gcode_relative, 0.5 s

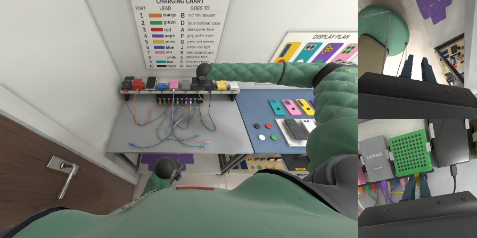R 780 -261 952, 37 -6 -93, -16 -99 0, 12. L 278 -31 811, 4 -23 -97, 63 -75 20, 21. Base. Head -9 54. Camera 129 -16 1550, 57 -9 -81, -16 -99 0

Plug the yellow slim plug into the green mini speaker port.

T1 G91 G1 X-0.9 Y0.4 Z0.2 A0.1 B0.2 C0.0 S21.5
T2 G91 G1 X-0.5 Y0.0 Z0.2
